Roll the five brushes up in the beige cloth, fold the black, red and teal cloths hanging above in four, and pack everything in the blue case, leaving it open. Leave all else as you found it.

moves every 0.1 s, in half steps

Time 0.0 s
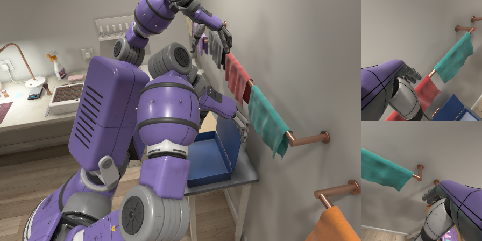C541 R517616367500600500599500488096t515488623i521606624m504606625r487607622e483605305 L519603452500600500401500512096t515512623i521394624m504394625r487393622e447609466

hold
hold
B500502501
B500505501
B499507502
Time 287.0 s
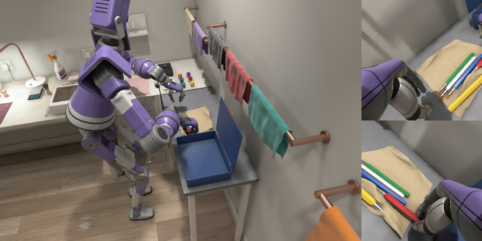C541 R498757513500600500592500540008t516534625i521557626m504556626r487552622e463686432 L480741571500600500400500494026t515474624i521433625m504433625r487432622e401695623

R500482506
R500486517500502500500e512500513
R499490527500504500500e515506524
R500492536500504500500
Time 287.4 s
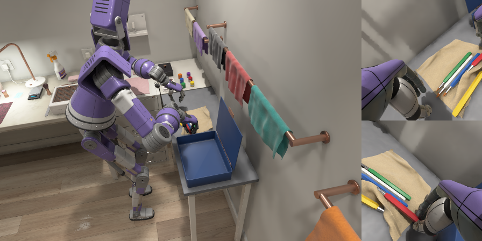C541 R498754517500600500592500539008t516534625i521558626m504556626r487552622e465686434 L480741571500600500400500494026t515474624i521433625m504433625r487432622e401695623

R501494539500504500500
R502496541500506500500
R500496542500506500500
R500496542500504500500
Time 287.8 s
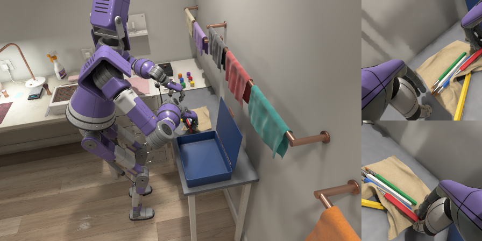C541 R499753525500600500594500535008t516534625i521558626m504556626r487552622e467690442 L480741571500600500400500494026t515474624i521433625m504433625r487432622e401695623

R501496539500504500500t499511497i500494498m501496498r500499500
R502498535500504500500
R500502530
R500506523e506506524
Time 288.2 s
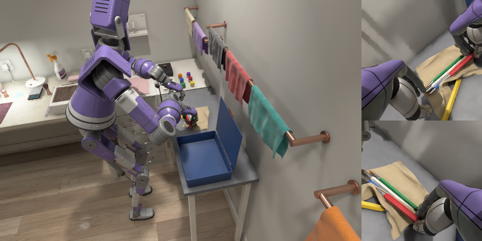C541 R499753532500600500594500533008t515534625i522557626m504556625r487552622e468693449 L480741571500600500400500494026t515474624i521433625m504433625r487432622e401695623

R500508517e507502517
R503506510
R500504506
hold
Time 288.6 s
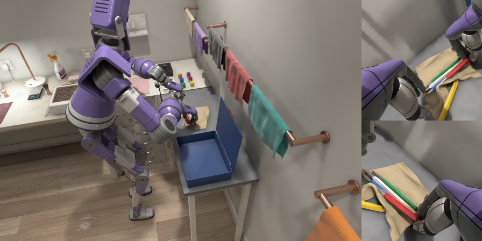C541 R499754535500600500594500533008t515534625i522557626m504556625r487552622e469693451 L480741571500600500400500494026t515474624i521433625m504433625r487432622e401695623

R499502502500502500500
hold
hold
hold
